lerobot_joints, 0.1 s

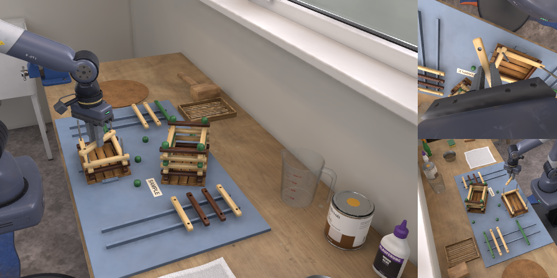R joints 13 4 111 0 64 -50, 352 -64 176, 1 -1 -100, -60 80 -1, 15. Torso joints 531. Base. Camera 237 -1071 794, 36 77 -53, 91 -41 2
{"j1.pos": 12.6, "j2.pos": 4.4, "j3.pos": 110.9, "j4.pos": -0.2, "j5.pos": 63.9, "j6.pos": -49.6, "grip.pos": 14, "t1.pos": 530.7, "forward.pos": 0.0, "left.pos": 0.0, "turn_left.pos": 0.0}

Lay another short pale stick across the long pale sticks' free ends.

{"j1.pos": 3.7, "j2.pos": 3.9, "j3.pos": 110.5, "j4.pos": 0.1, "j5.pos": 64.8, "j6.pos": -31.8, "grip.pos": 0, "t1.pos": 530.7, "forward.pos": 0.0, "left.pos": 0.2, "turn_left.pos": 0.0}
